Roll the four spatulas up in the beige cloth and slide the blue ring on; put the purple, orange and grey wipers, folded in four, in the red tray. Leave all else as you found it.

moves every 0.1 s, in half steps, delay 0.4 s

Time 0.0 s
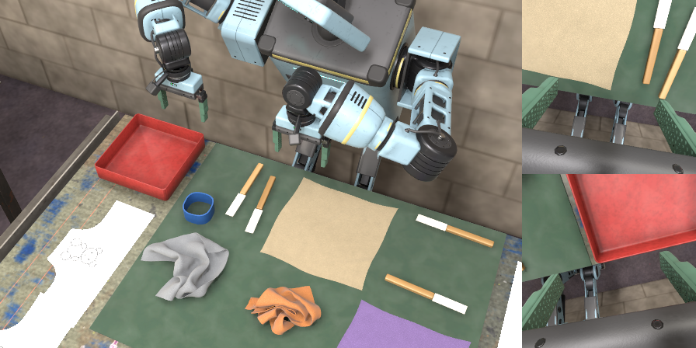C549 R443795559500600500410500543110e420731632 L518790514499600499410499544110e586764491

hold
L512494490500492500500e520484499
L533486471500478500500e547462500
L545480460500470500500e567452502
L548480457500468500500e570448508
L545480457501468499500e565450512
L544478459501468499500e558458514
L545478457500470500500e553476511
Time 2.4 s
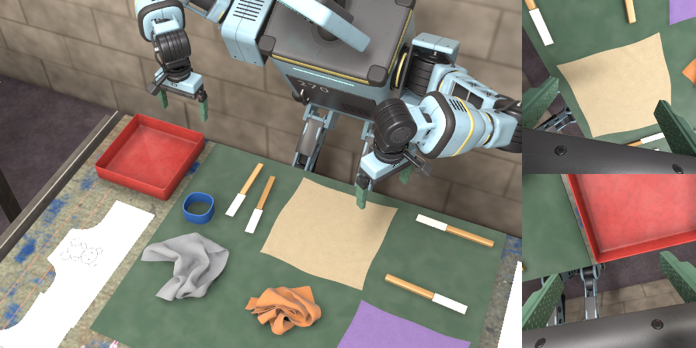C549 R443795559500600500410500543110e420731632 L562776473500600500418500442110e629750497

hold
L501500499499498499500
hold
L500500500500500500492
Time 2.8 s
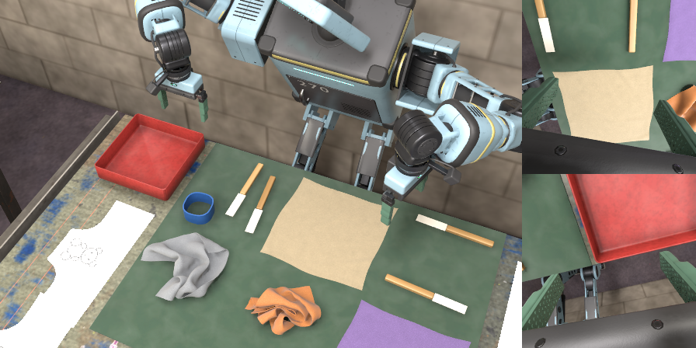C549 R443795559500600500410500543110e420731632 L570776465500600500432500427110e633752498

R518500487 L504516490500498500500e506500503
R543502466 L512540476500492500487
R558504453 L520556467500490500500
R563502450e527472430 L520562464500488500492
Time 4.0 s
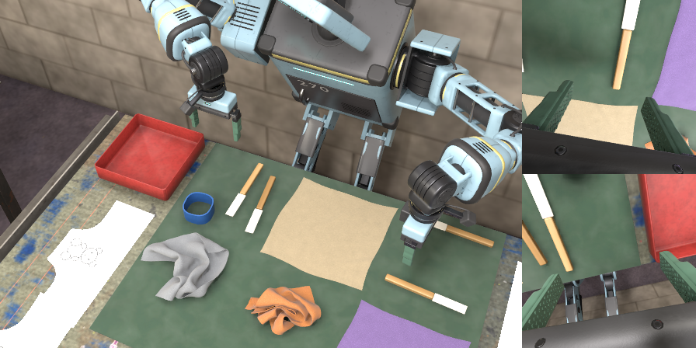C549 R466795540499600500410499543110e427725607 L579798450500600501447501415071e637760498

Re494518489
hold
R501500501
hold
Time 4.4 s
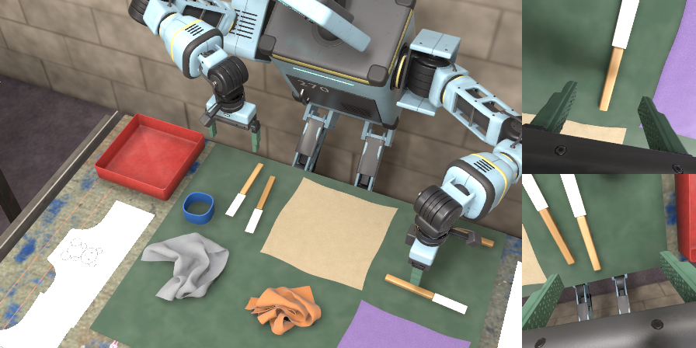C549 R477796532500600501410500543110e428732591 L582808444500600500453500412070e637764497

hold
L504522498500500500490
L508542497500500500480
L511550494
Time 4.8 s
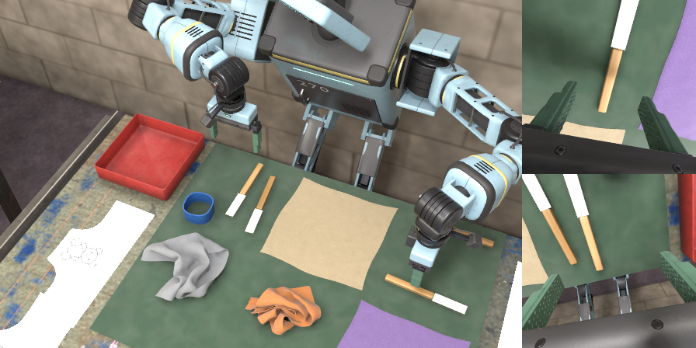C549 R477796532500600500410500543110e428734590 L582808444500600500453500412070e637764497

L510548493500500500490
L510548495
L508546497
L506536497
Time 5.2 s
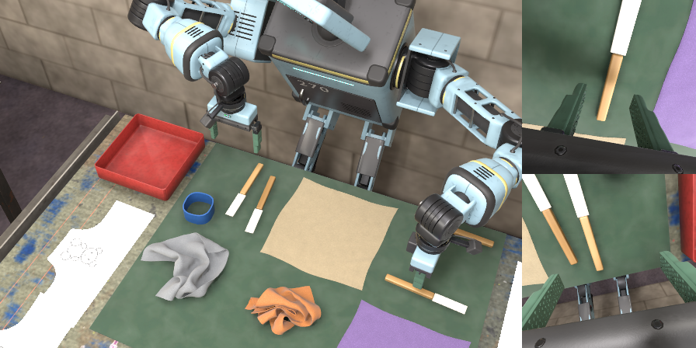C549 R477796532500600500410500543110e428734590 L583814443500600500453500412050e638766497

L503522500
L500516500
L500516500
L500516500
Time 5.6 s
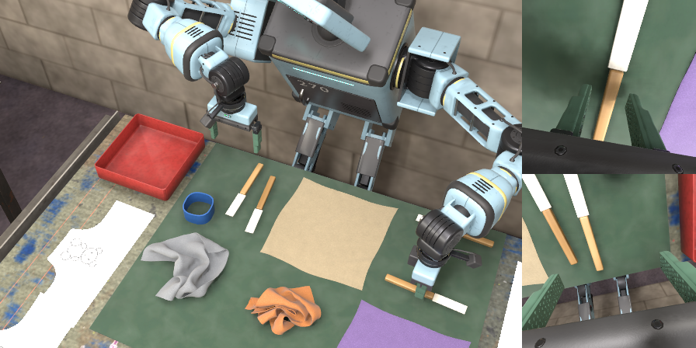C549 R477796532500600500410500543110e428734590 L585824442500600501453501412040e639771497

L500514500
L500512500
hold
hold
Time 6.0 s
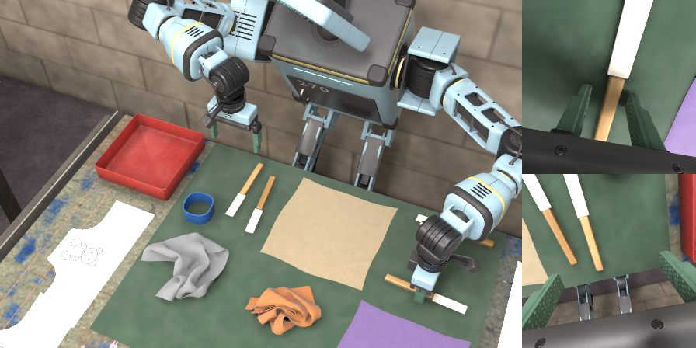C549 R477796532500600500410500543110e428734590 L585828442500600500453500412040e640772497

L500504500
L500498500501500499496
hold
L500498500501500501496
L500498500501500501496
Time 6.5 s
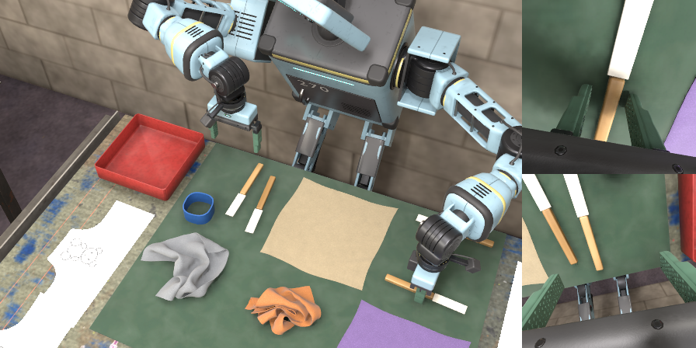C549 R477796532500600500410500543110e428734590 L585828442500600499453499412040e640773497

L500498500500500500496
L500500500500500500496
L500500500500500500496
L500500500500500500496
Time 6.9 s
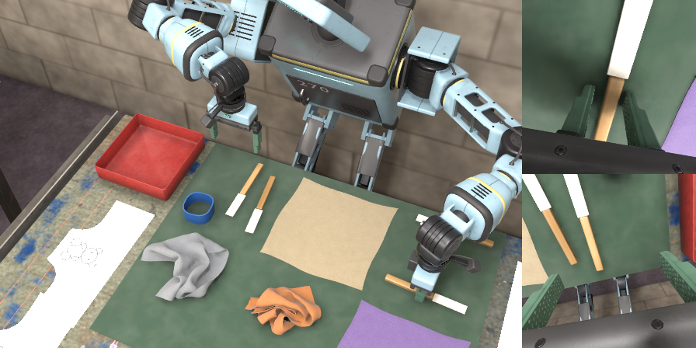C549 R477796532500600500410500543110e428734590 L585828442500600500453500412032e640773497

L500500500500500500496
L500500500500500500496
L500500500500500500496
L500500500500500500496
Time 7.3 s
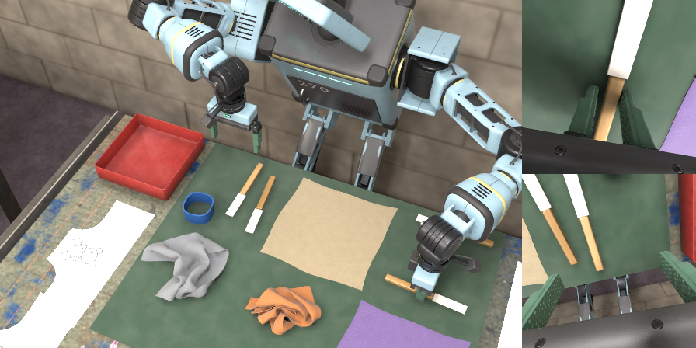C549 R477796531500600500410500543110e428734590 L585828442500600500453500412024e640773497

L500500500500500500496
L500500500500500500496
hold
L500500500500500500496
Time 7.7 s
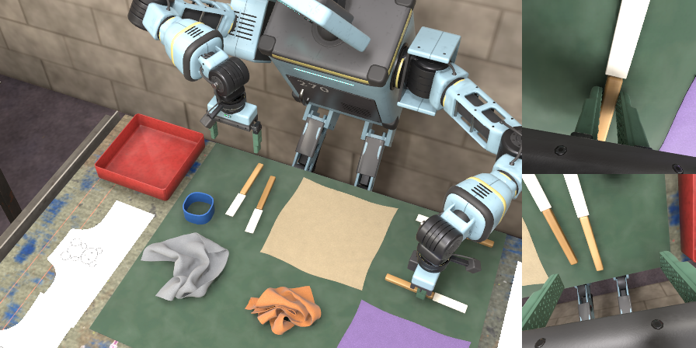C549 R477796531500600500410500543110e428734590 L585828442500600500453500412016e640773497

L500500500500500500505
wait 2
L500472500
Re499500501 L497446503500502500500e497474500
L484454515500514500500
L471478528500528500500
L467490532500532500500
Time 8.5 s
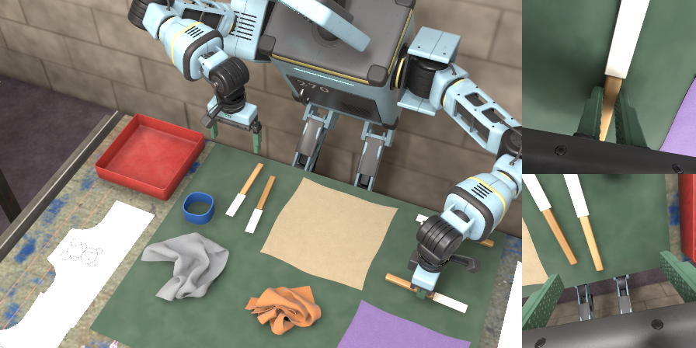C549 R477796531500600500410500543110e428734590 L585828442500600500453500412015e640773497

L464490532500532500500
L464488532500532500500
L466488534500532500500
L464488535501532501500
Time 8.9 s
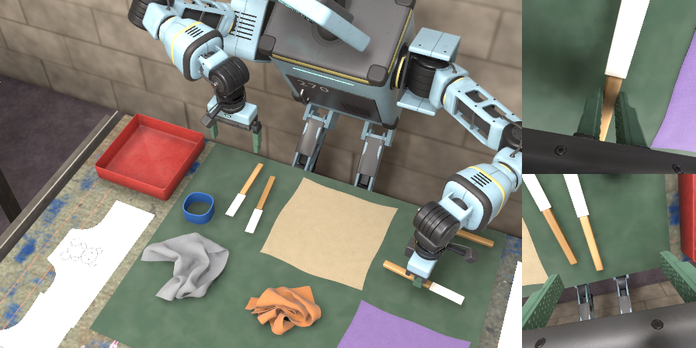C549 R477796532500600500410500543110e428734590 L582819446500600500444500417015e640769497

L464488532503532500500
L464490532501532499500
L466490534500532500500
L466488534501532501500e487490496
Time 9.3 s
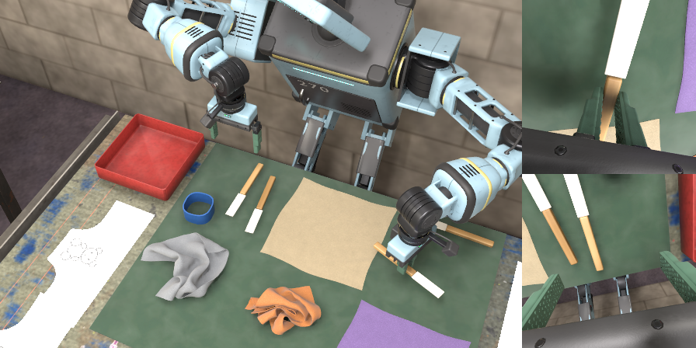C549 R477796531500600500410500543110e428734590 L574817453500600499425500434015e638768497

L466488534501532501500e483486495
L464490532500532500500
L464490532500532500500
L466488534501534501500
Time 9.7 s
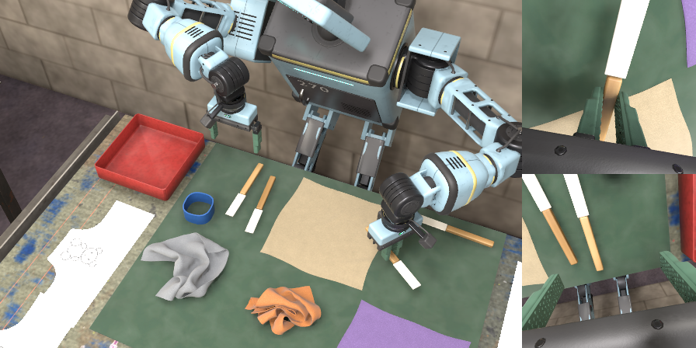C549 R477796531500600500410500543110e428734590 L566815460500600500411500454015e635767495

L467488532501530501500
L479494519500518500500
hold
hold
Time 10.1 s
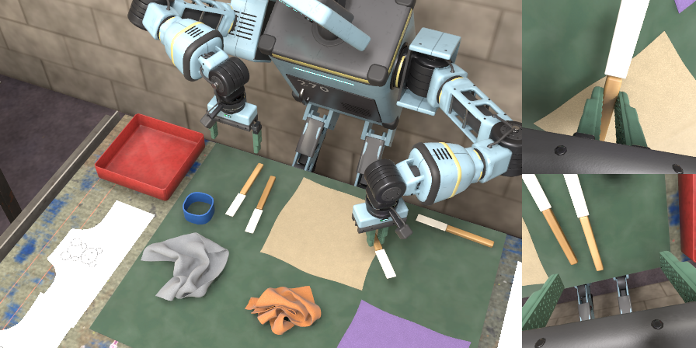C549 R477796531500600500410500543110e428734590 L559812467500600500403500475015e631765494

hold
hold
L482508516500512500500
L463516531500524500500
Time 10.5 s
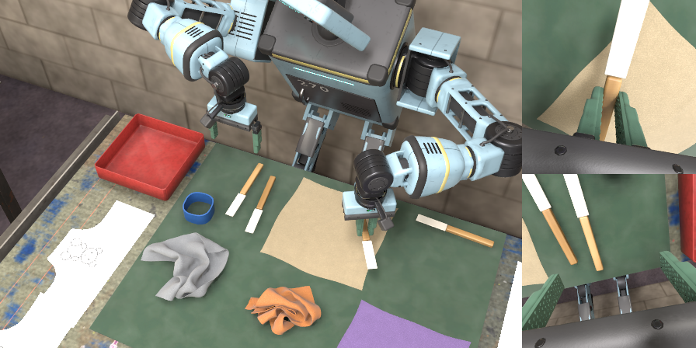C549 R477796532500600500410500543110e428734590 L554811472500600500400500493015e628764493

L455520537500528500500
L455520537500528500500e464500491
L456520538500528500500e462500491
L457520537501528501500e466504493
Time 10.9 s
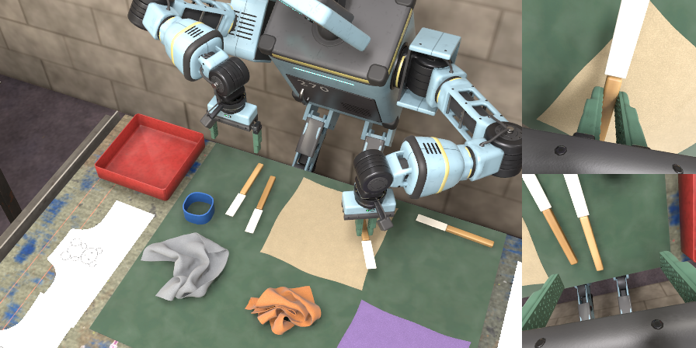C549 R477796531500600500410500543110e428734590 L552811474500600500400500496015e627765493

L456522538501528501500
L455520537500528500500
L456518535499528501500
L460520534501526501500
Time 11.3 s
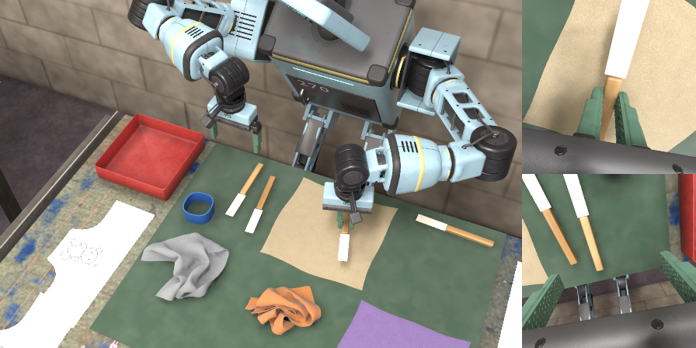C549 R477796531500600500410500543110e428734590 L542816482501600500402501518015e619765491

R500500500 L475518521501516501500
L492516506
L501516501
L503516500500500500500
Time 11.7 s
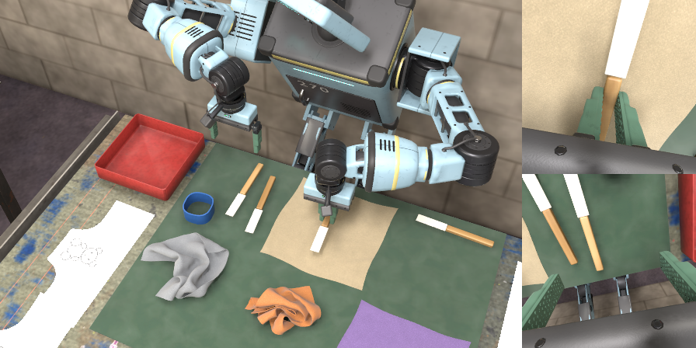C549 R477796531500600500410500543110e428734590 L532820490500600500408500539015e610767489

L500516500
L500516500
L500510500
hold
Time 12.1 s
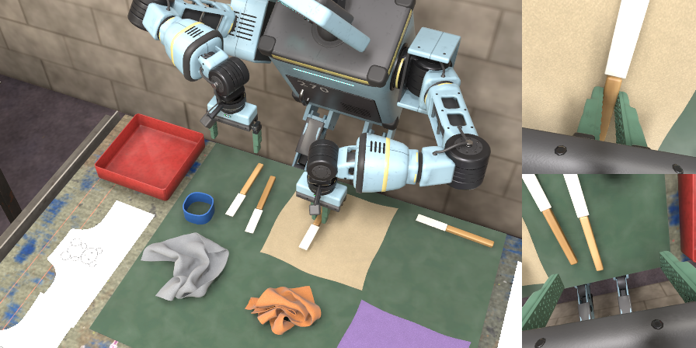C549 R477796531500600500410500543110e428734590 L529824493500600500411500546015e607769489

hold
L500500500500500500520
hold
hold
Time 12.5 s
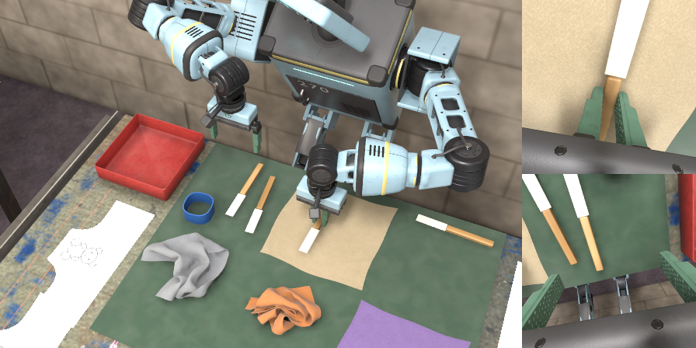C549 R477796531500600500410500543110e428734590 L529827493500600500411500546015e607771488

hold
L500496500500500500525
L504478507
L506462514
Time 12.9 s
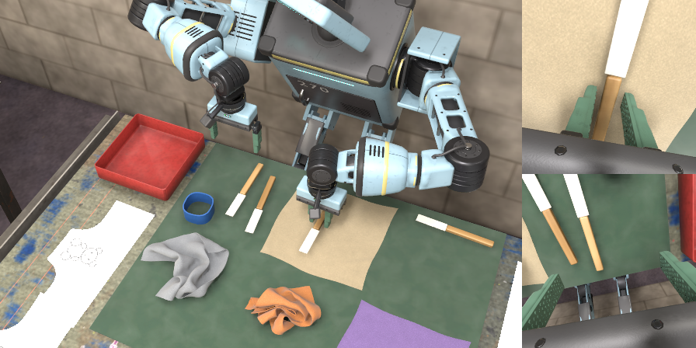C549 R477796531500600500410500543110e428734590 L529827493500600500411500546035e607771488

L505472510
L502490504
hold
hold
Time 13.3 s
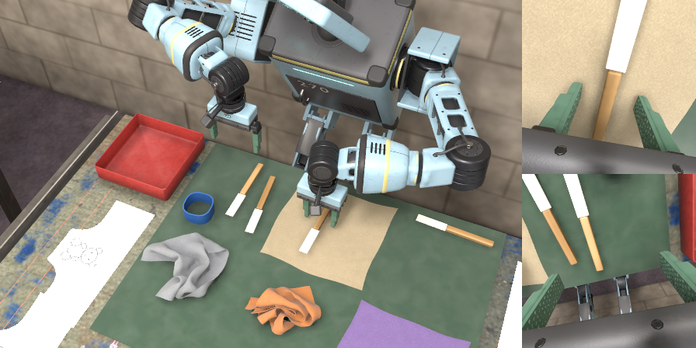C549 R477796531500600500410500543110e428734590 L530824494500600500411500546060e607770489

L521500522500500500517e517492502
L541502544500498500533e537492504
L551502551e543494504
L551502551501498499534
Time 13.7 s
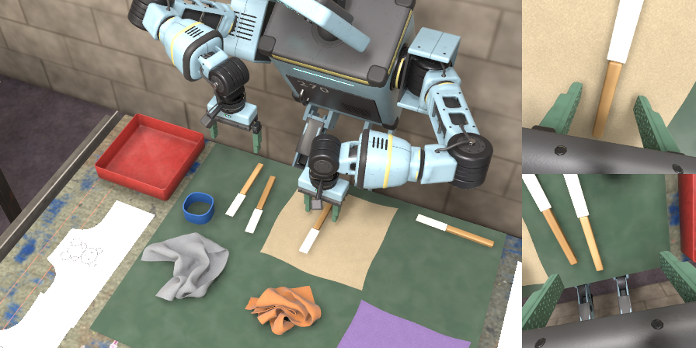C549 R477796531500600500410500543110e428734590 L530822495500600500411500546060e608768489

L548502551501498499500
L545502548500498500500
L529508530
L512514511
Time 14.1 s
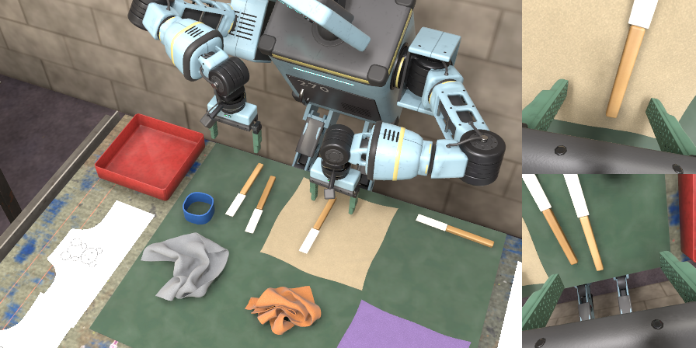C549 R477796532500600500410500543110e428734590 L539822504500600500411500545097e614767490

L500518503
L499518501
L501518501
L501516501
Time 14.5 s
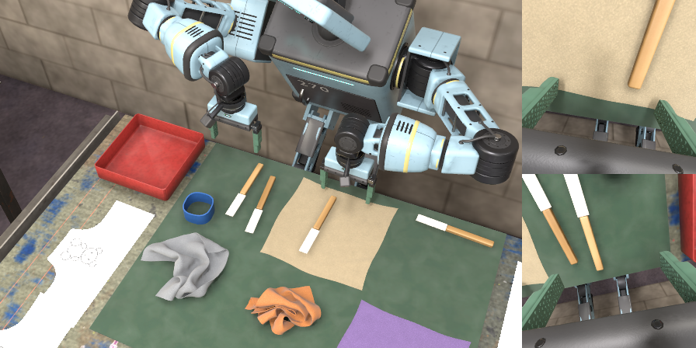C549 R477796532500600500410500543110e428734590 L547824512499600499410500544109e621767491

L500510500
hold
hold
L500504500
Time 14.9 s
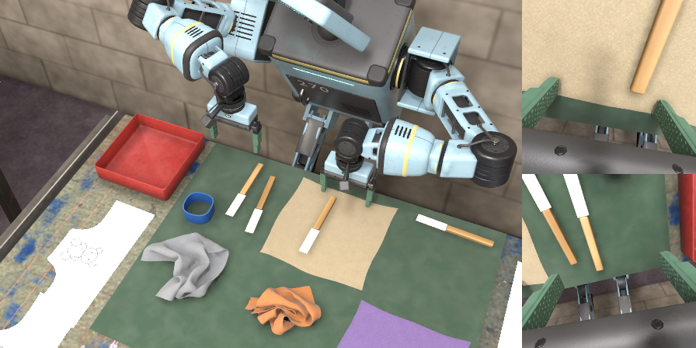C549 R477796532500600500410500543110e428734590 L547828512500600500410500544109e621770491

L500506500
L500506500
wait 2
L500504503
L503504506
L506502511
L509502520
L511502521
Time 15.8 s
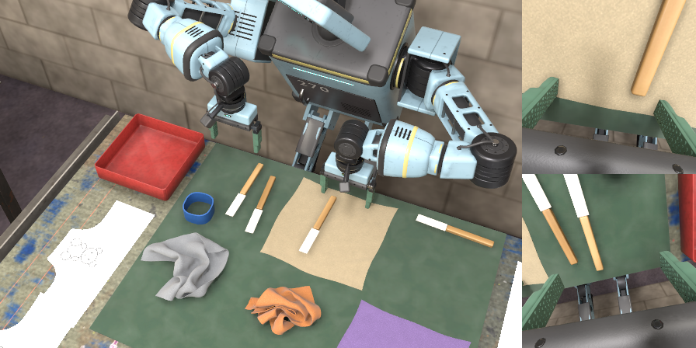C549 R477796532500600500410500543110e428734590 L547828512500600500410500544109e621770491

L509502520
L509502520
L511502518e501496501
L506502511e499492501
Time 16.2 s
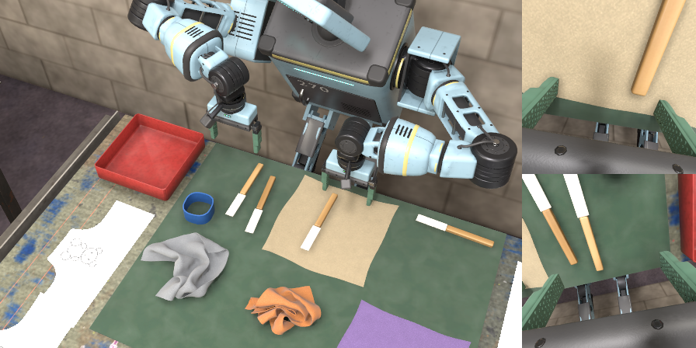C549 R477796531500600500410500543110e428734590 L548828514500600500410500544109e622771491

hold
hold
hold
L503490500
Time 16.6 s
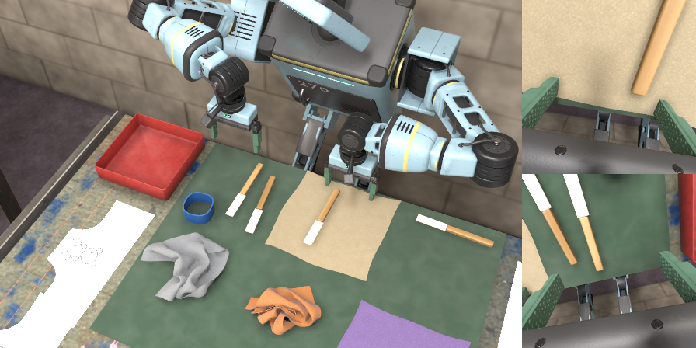C549 R477796531500600500410500543110e428734590 L550828518499600499410500544109e622770491

L506478497
L504472496
L505472494500498500496
L518480489500486500500
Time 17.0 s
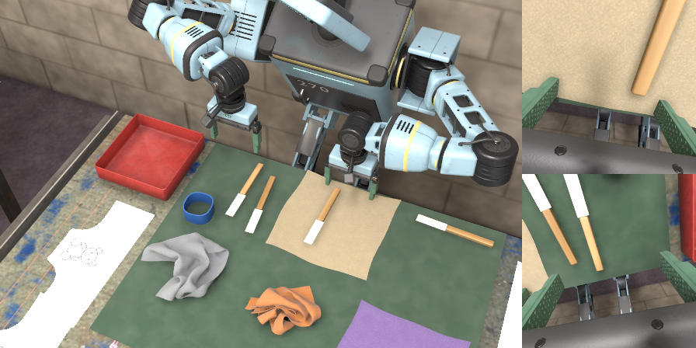C549 R477796531500600500410500543110e428734590 L550828519500600500410500544109e622769491

L531488482501474499496
L536492479501470499500
L536490479500468500496
L538490480499468499500
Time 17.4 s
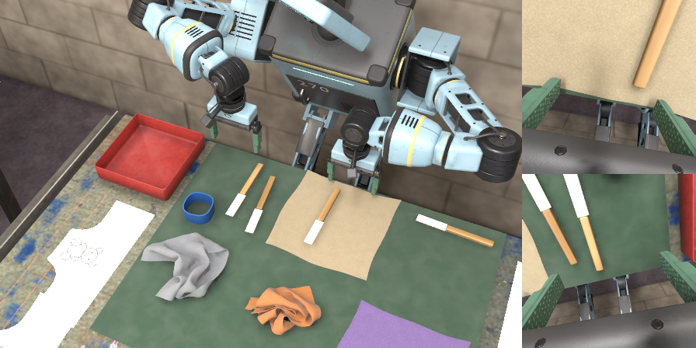C549 R477796532500600500410500543110e428734590 L552822518500600500409500542105e624767492

L538490480499470499496
L536492479500470500500
L536492479500470500496e543496524
L536492479499470499500
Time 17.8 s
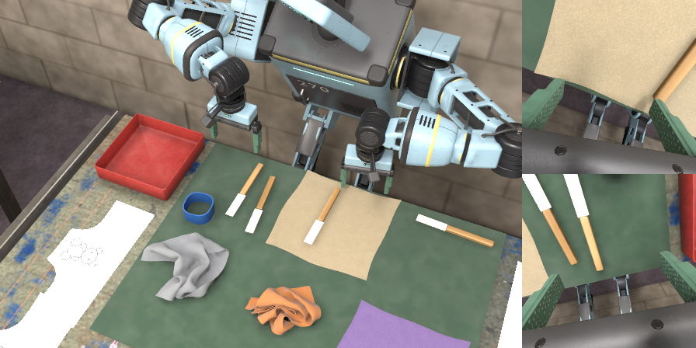C549 R477796531500600500410500543110e428734590 L560820513500600500402500519097e634767495

L536490479500470500496
L538490480500468500500
L536490479499468499496
L536490479499470499500
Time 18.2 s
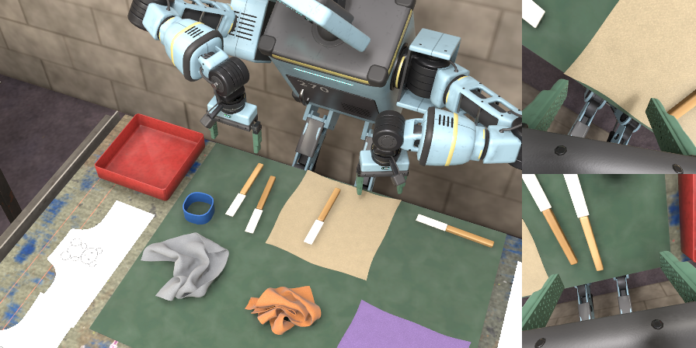C549 R477796531500600500410500543110e428734590 L568818509500600500400500496089e644767500

L536492479501470499496
L536492479501468499500
L536490479500470500496
L536490479500470500500
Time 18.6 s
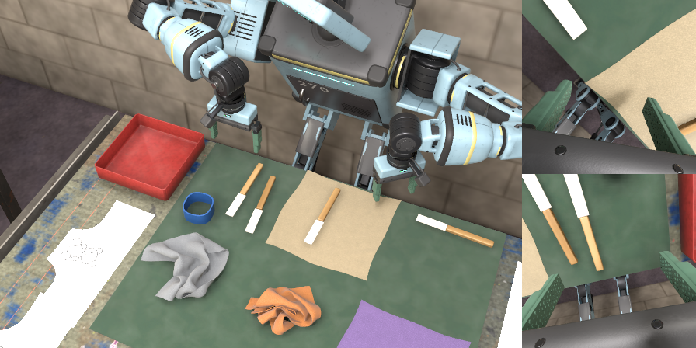C549 R477796531500600500410500543110e428734590 L576816504500600500404500472081e653768505

L538494480499470499496
L544500476499470499500
L550508473500468500496
L554512471500468500500
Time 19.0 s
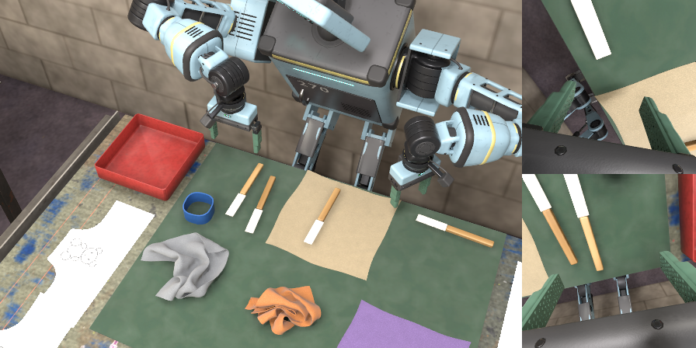C549 R477796531500600500410500543110e428734590 L585814499500600500413500450073e660770511

L554512471500470500496
L553510470499470499500
L553510470499470499496
L554512471500470500500
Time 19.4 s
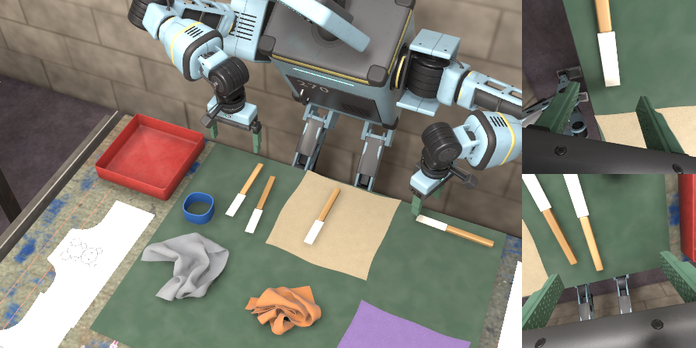C549 R477796531500600500410500543110e428734590 L595815494500600500428500431065e666772518

L550510473500472500496
L529506483500482497500
L510502495500494497496
hold
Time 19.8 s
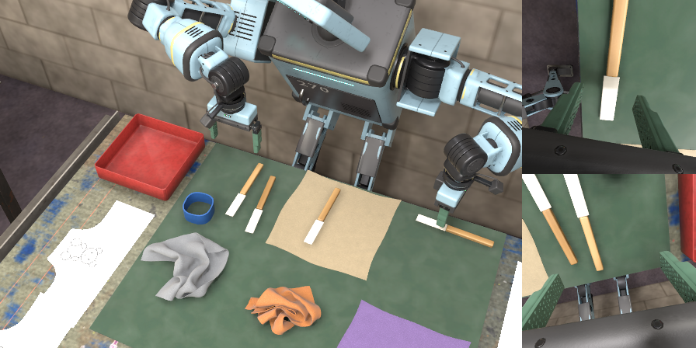C549 R477796531500600500410500543110e428734590 L607817487500600500446500416057e672775525

L500500500500500500496
hold
L501506499500500500496
L503516497
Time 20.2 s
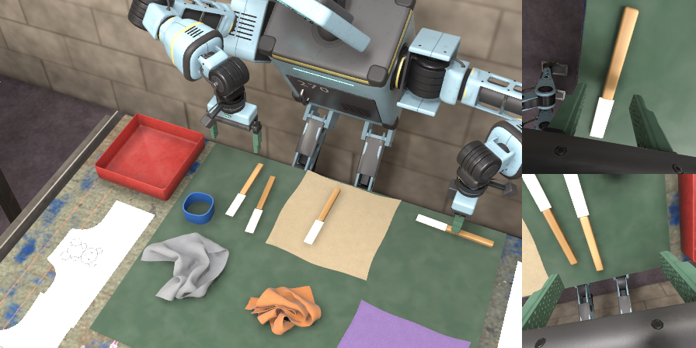C549 R477796531500600500410500543110e428734590 L612818484500600500456501410049e674776529

L506526497500502500496
L508528497
L507524498499502501495
L503520500
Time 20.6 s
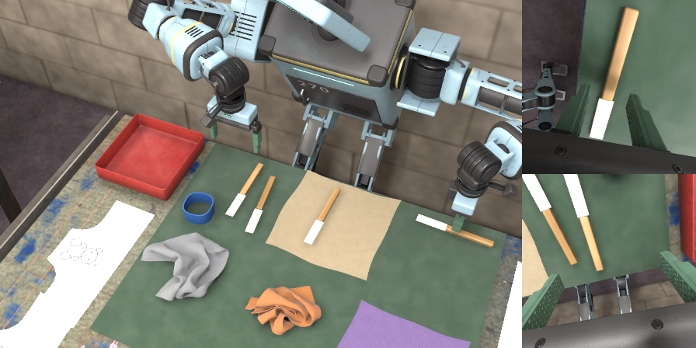C549 R477796531500600500410500543110e428734590 L613819484500600500456500410041e674776529

L500516500500500500497
L500514500
L500512500
hold
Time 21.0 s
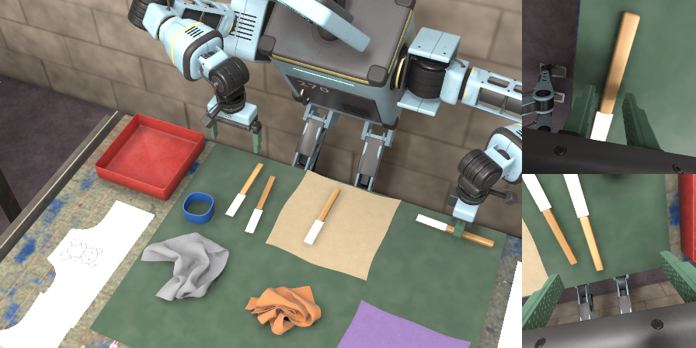C549 R477796531500600500410500543110e428734590 L614824483500600500455500411032e675777530

hold
L500500500500500500496
hold
L500500500500500500496
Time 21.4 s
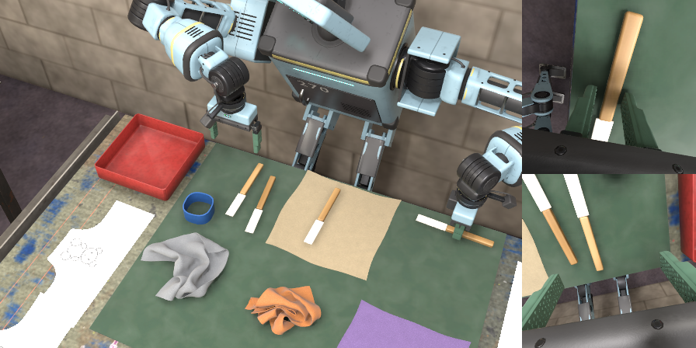C549 R477796531500600500410500543110e428734590 L614828483500600500455500411029e675777531

hold
L500500500500500500496
hold
L500500500500500500496
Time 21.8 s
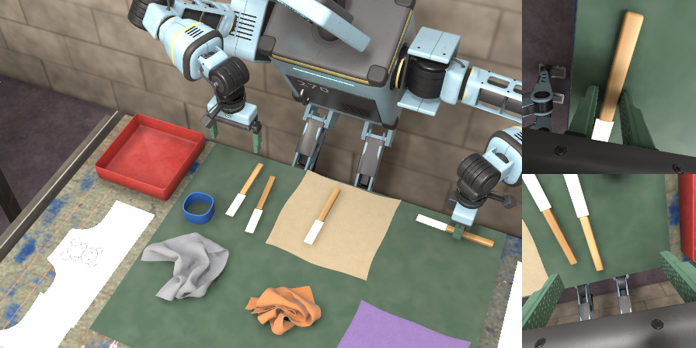C549 R477796531500600500410500543110e428734590 L614828483500600500455500411025e675777531

hold
L500500500500500500496
hold
L500500500500500500496
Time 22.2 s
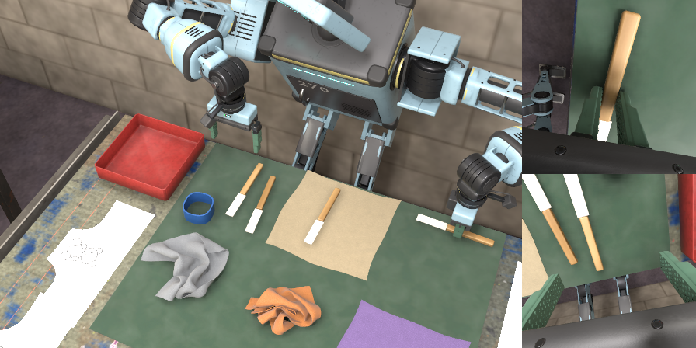C549 R477796531500600500410500543110e428734590 L614828483500600500455500411015e675777531

L500500500500500500505
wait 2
L492472500
L483448501500498500500
L469460504500486500500
L456484506500476500500
L452492507501472499500
Re499500501 L451492509500468500500e476484467
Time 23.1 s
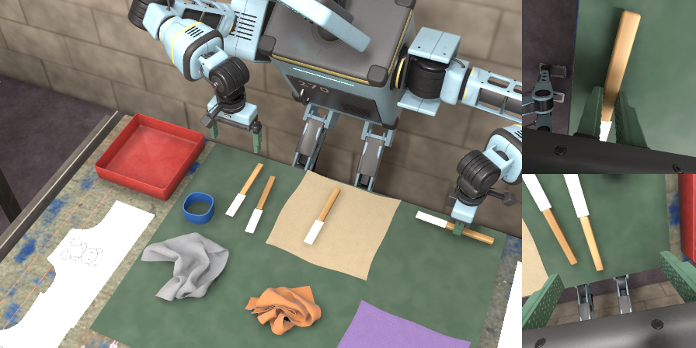C549 R477796531500600500410500543110e428734590 L613824483500600500455500411015e675777530

L452494510500470500500
L452492510500470500500
L452494510500470500500
L452492507500470500500
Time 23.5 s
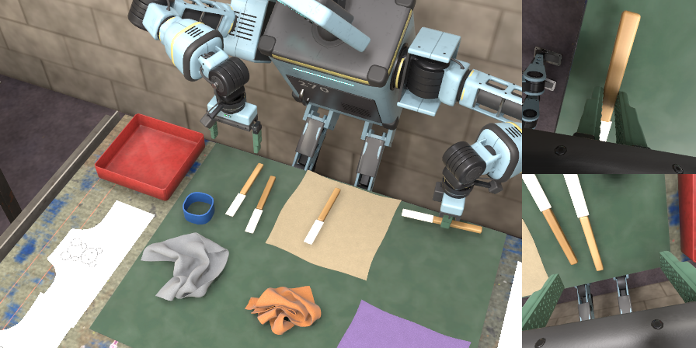C549 R477796531500600500410500543110e428734590 L603819485500600500472500404015e671776523

L452492507500470500500
L452494510500468500500
L452494510500470500500
L454492509500470500500
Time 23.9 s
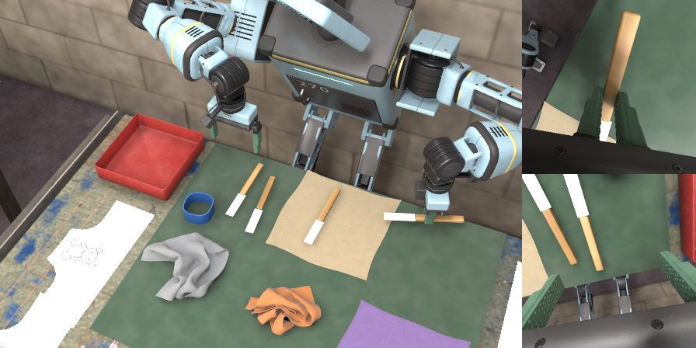C549 R477796531500600500410500543110e428734590 L594818487500600500492500400015e665772516

L452492507500470500500
L452492507500470500500
L452492507500470500500e461482474
L451492509500468500500e460478476
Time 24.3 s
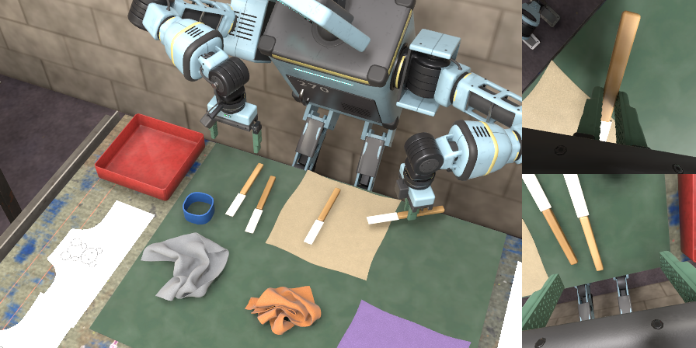C549 R477796531500600500410500543110e428734590 L582816489500600500519500402015e657770509

L451492509500468500500
L454494509500470500500
L454502509500472500500
L454510509500472500500
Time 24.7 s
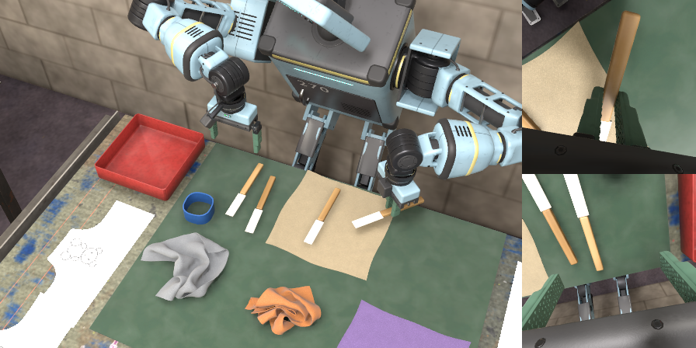C549 R477796531500600500410500543110e428734590 L571814491500600500542500409015e649767503

L454514509500472500500
L454514509497472500500
L455514510497472500500
L455514510500472500500
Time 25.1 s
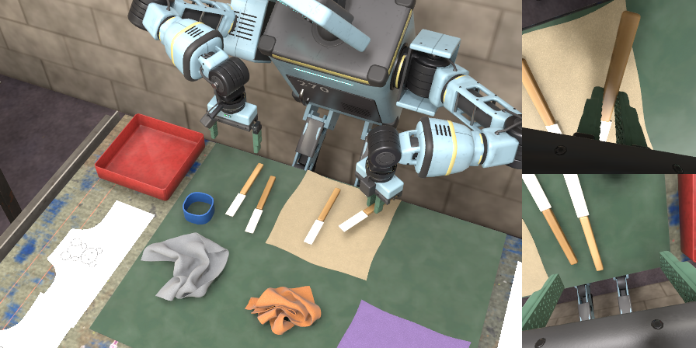C549 R477796532500600500410500543110e428734590 L560814493500600501561500421015e639764498

L454512509500472500500e451492487
L454512509500472500500
L454512509500472500500
L456514509500474500500
